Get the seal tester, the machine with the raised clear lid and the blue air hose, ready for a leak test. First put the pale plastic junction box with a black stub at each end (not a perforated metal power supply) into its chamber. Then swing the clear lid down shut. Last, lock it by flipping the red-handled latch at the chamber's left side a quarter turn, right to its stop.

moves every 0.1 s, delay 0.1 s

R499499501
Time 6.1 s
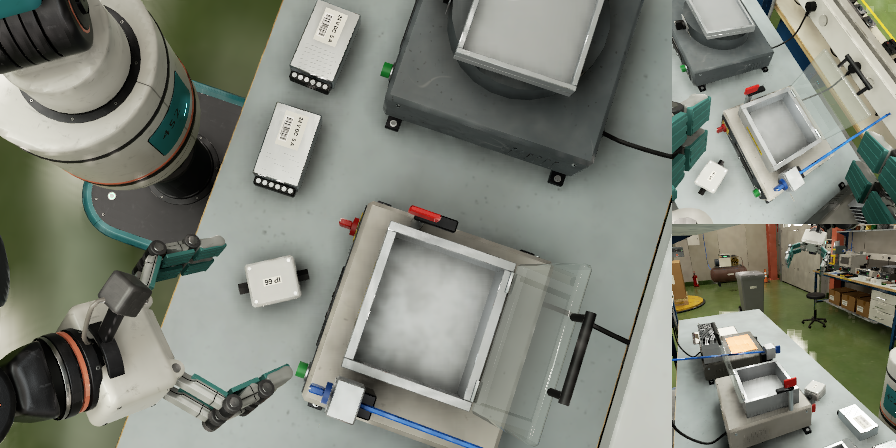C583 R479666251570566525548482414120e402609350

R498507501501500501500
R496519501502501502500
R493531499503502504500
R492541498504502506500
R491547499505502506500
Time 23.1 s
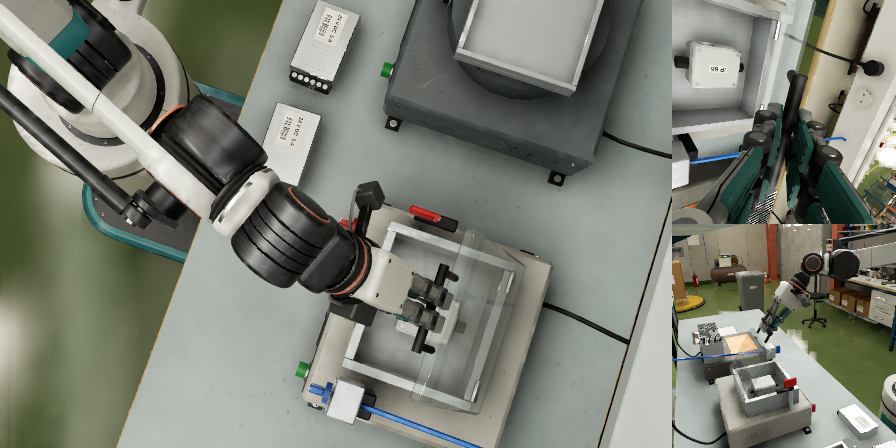C583 R523712254560576475572435475012e398646348

R465534513499500498500
R468538511499500498500
R471540510499500498500
R476542508499500498500
R480543507499500498500
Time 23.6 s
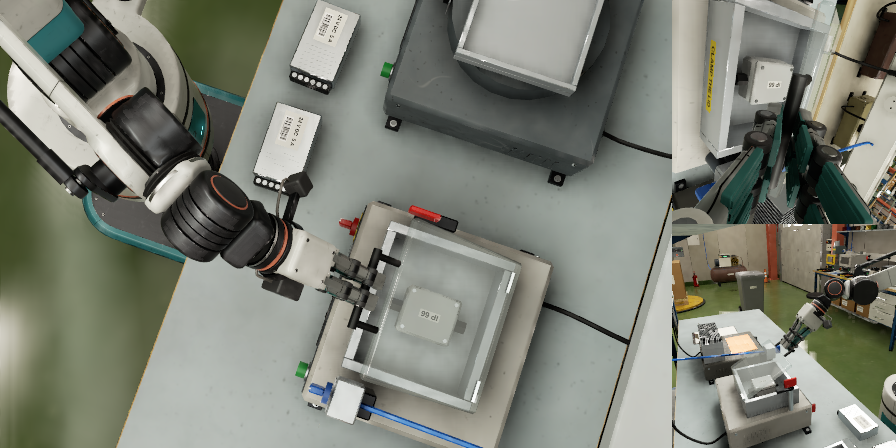C583 R506732260565571473567430477011e388648359

R485540505499500499500
R489534504500500500500
R492527503500500500500
R495520502
R496512501500500501500
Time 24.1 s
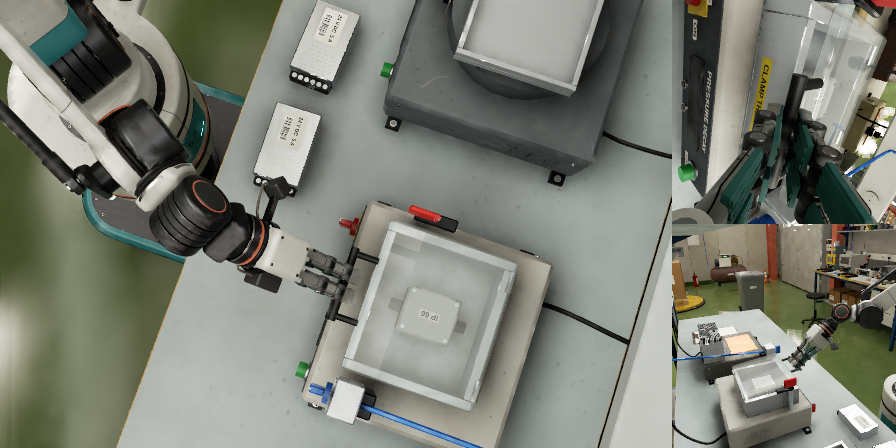C583 R500752262569567472564426478012e393647356

R497507501
R498504501
R498502501
R498501501
R498501500500500500500
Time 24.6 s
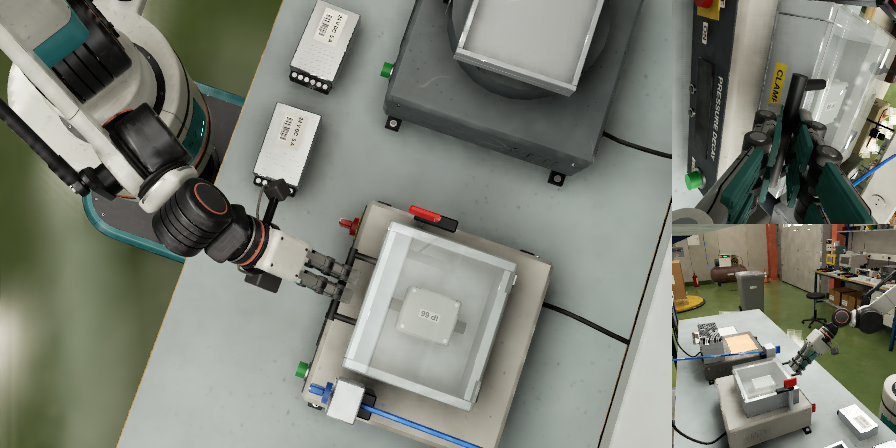C583 R500756262569567472564426478011e396647352

R498501500
R498502501
R498503501
hold
hold
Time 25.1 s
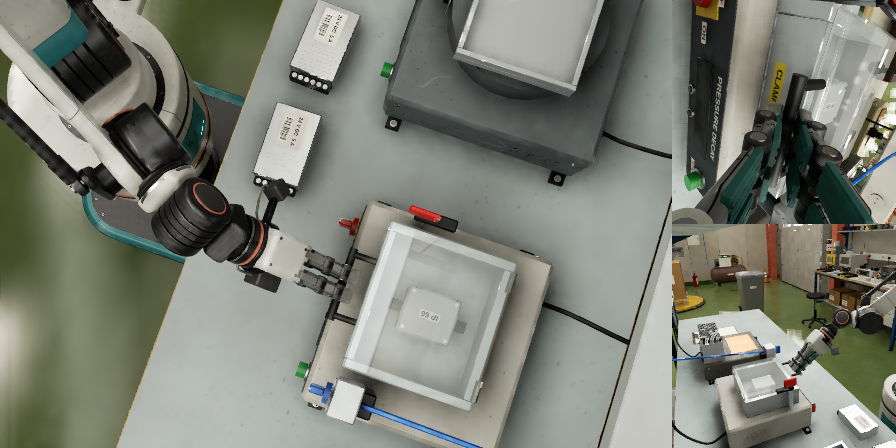C583 R500756262569567472563425478011e396646352

R499499500500500500500
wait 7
R499499500500500500516
hold
hold
hold
hold
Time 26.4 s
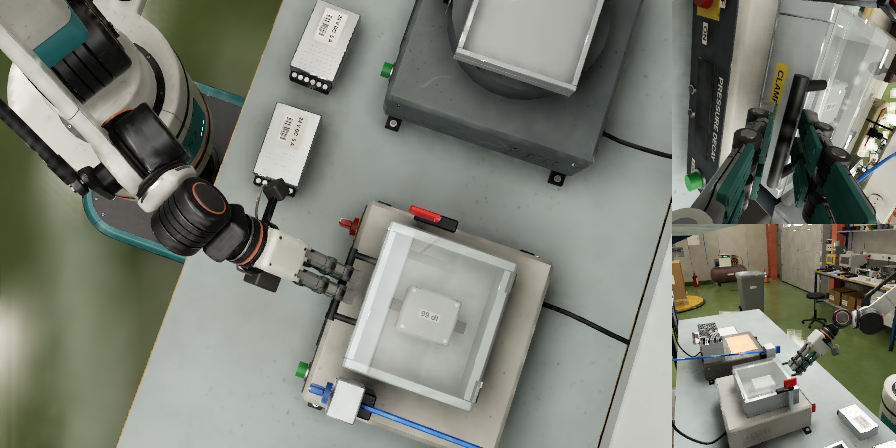C583 R500756262569567472563425478027e396647352

hold
R497496501
R490491504499499502500
R484484507497497503500
R486479510493493504500
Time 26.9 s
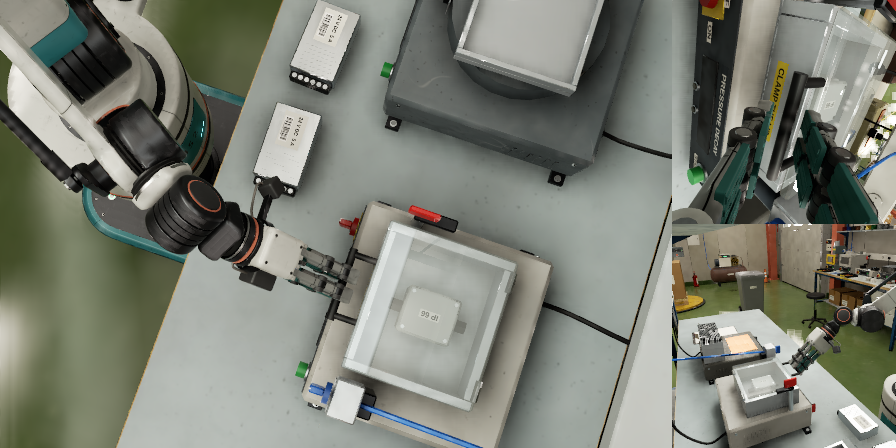C583 R497754263568568472565426480027e394647355

R493478512490489506500
R503482512489487507500
R510487511490487507500
R512489511490487506500
R512489511489487506500
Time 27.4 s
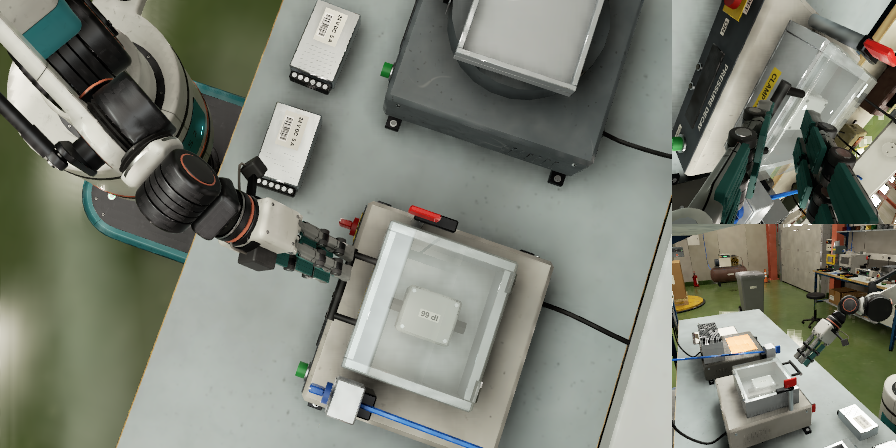C583 R497744269566571474575434508027e384650365

R511488512489487506500
R512488512490487506500
R512489511490487506500
R511490511490486506500
R511489512490486506500
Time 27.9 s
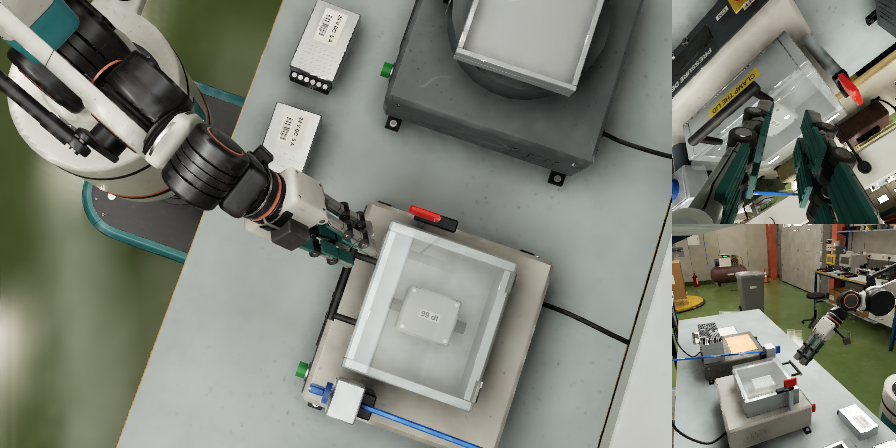C583 R504739275563574476576448539027e380651364

R511489512491487505500
R512489511491487505500
R512488511490486506500
R511488511490486506500
R511489511491486505500
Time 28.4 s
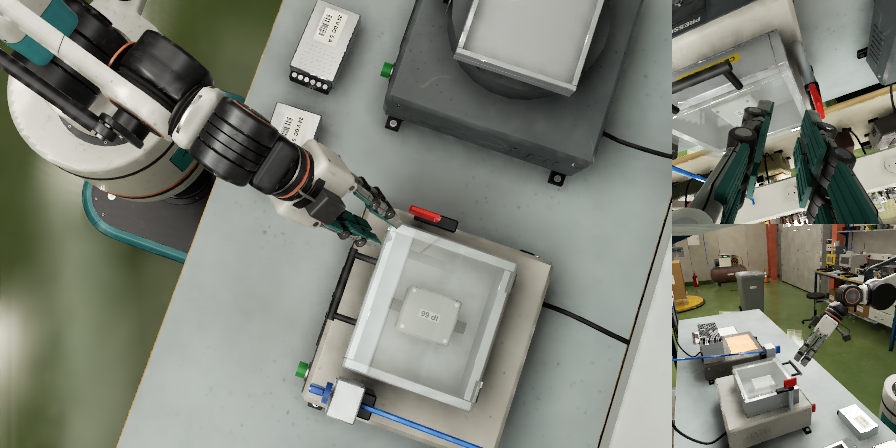C583 R511733282560577477567467566027e378651361

R512492510491486505500
R512496509491486506500
R511502507491485506500
R511508504491485505500
R511512502491486505500
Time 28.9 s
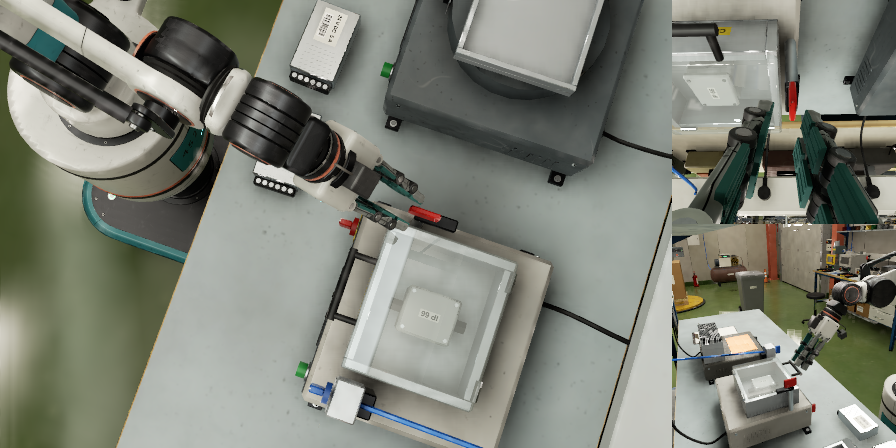C583 R518732287557579480548487587027e380649356

R511515501492487505500
R513518499495491503500
R514520497497495502500
R511517496
R507510497
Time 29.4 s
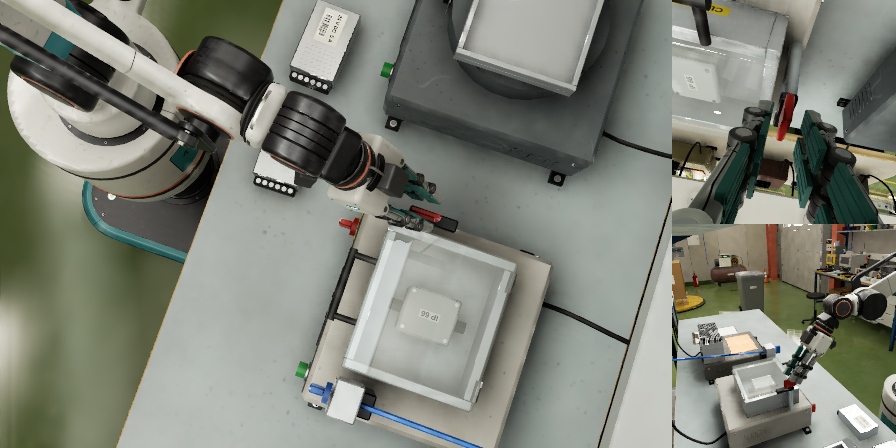C583 R526742286555581481533500594027e391647349

R502504499
hold
hold
R499498500500500500473
hold
R499499500
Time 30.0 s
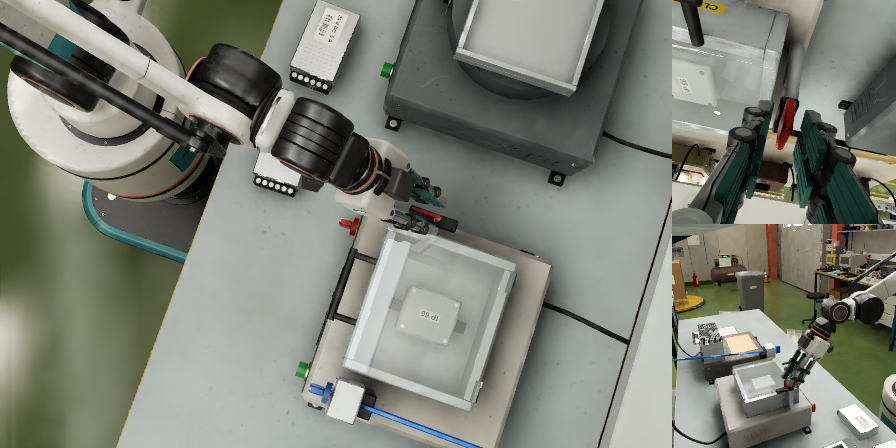C583 R528744286555581481533500594027e395646347

hold
hold
hold
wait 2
R499499500500506499500
R499499501500513499500
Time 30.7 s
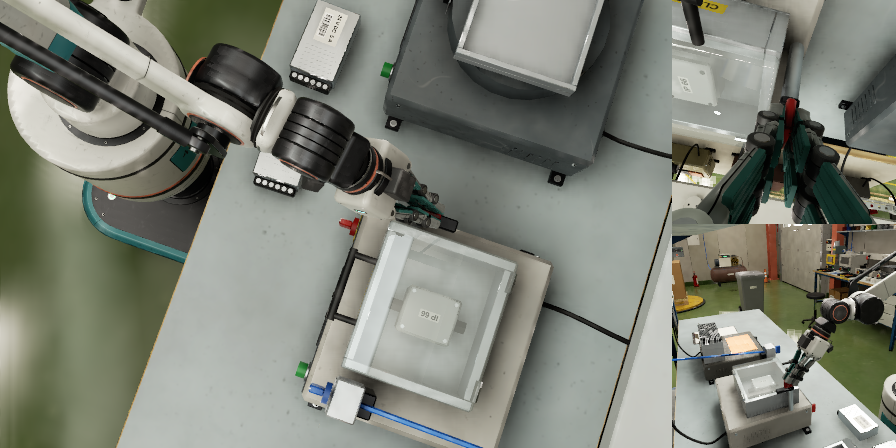C583 R528744286555581480534500594008e395646347

R500499501501519499500
R500499501502520499500
R500499501501518500500
R500499501501518500500
R500499501501519499500
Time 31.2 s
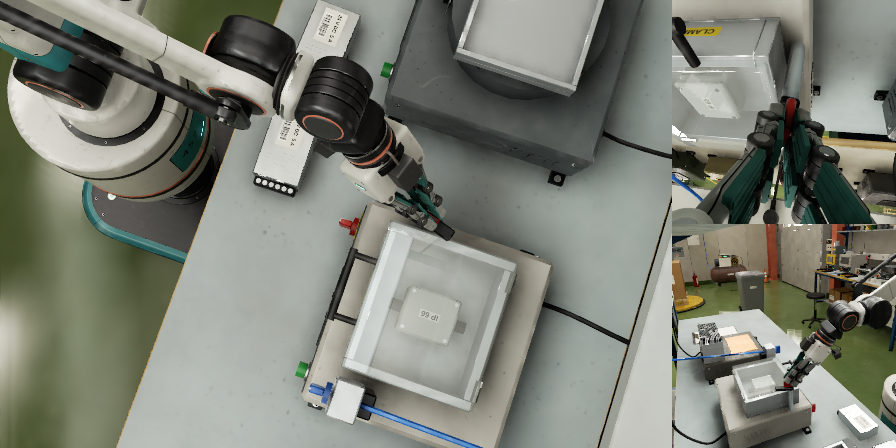C583 R528744286545581462563501578008e396646346

R500499501501519499500
R500499501501519499500
R500499501501519499500
R500499501501519499500
R500499500501518499500
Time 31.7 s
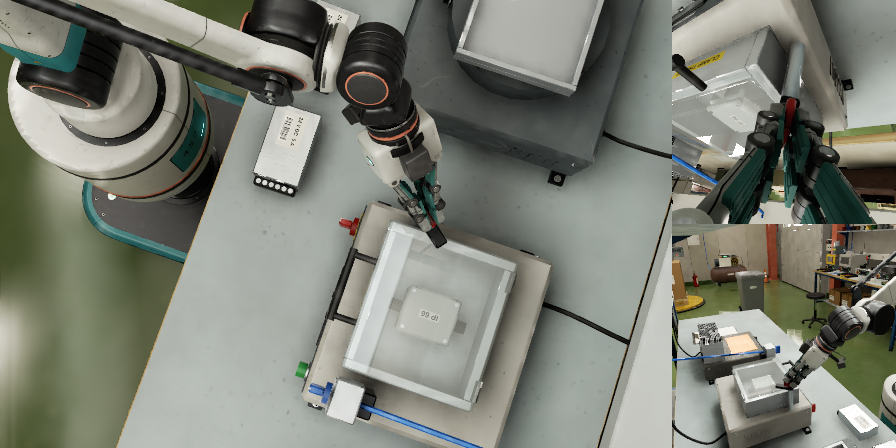C583 R529744287529580448587501550008e403646343

R500499500501518499500
R500499500501519499500
R500499500501519499500
R500499500501519499500
R500499500501519499500
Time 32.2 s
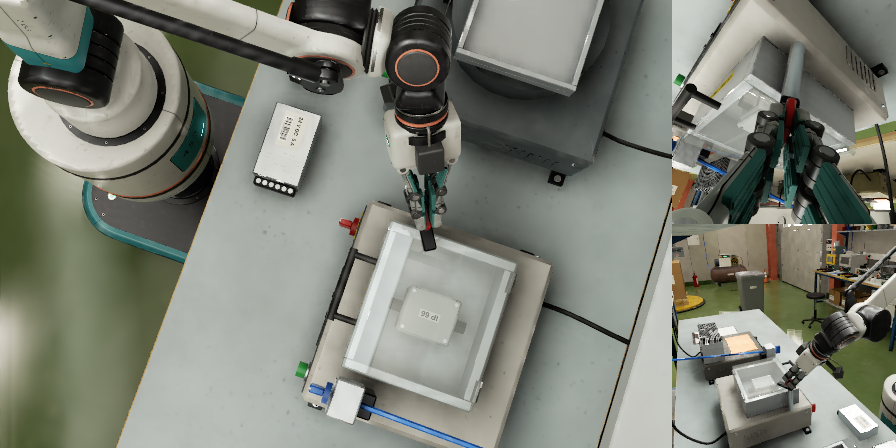C583 R529744287509580441599501516008e414646341

R500499500501519499500
R500499500501518499500
R500499500501518499500
R500499500501518499500
R500499500501516499500
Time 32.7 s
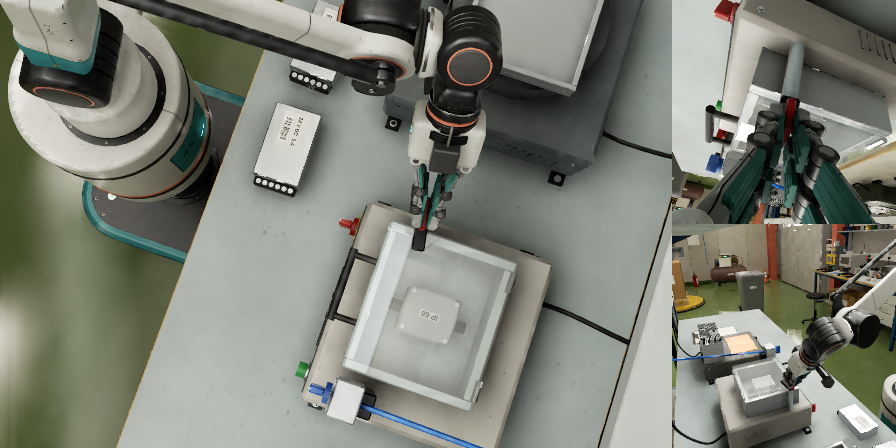C583 R530744287488581442598500480008e426648340

R500499500501513499500
R500499500500510499500
hold
R499499500500503498500
hold
